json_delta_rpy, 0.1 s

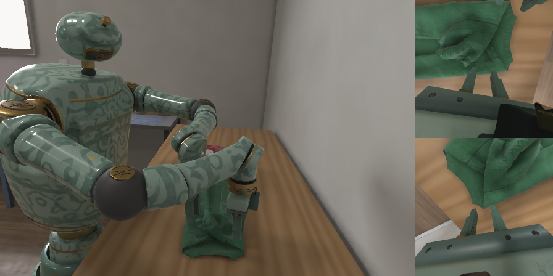R 578 -111 71, 2 1 -100, 11 99 2, 30. L 448 -78 74, 8 1 -100, -12 -99 -2, 31. Base. Camera 600 -697 501, -18 94 -30, 98 21 5

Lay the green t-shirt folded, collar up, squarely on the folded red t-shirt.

{"right": {"position": {"x": 1.7, "y": 3.1, "z": -2.3}, "rotation": {"roll": -0.4, "pitch": 0.1, "yaw": 2.6}}, "left": {"position": {"x": -0.7, "y": -7.1, "z": -2.9}, "rotation": {"roll": -0.1, "pitch": 0.3, "yaw": 2.8}}}
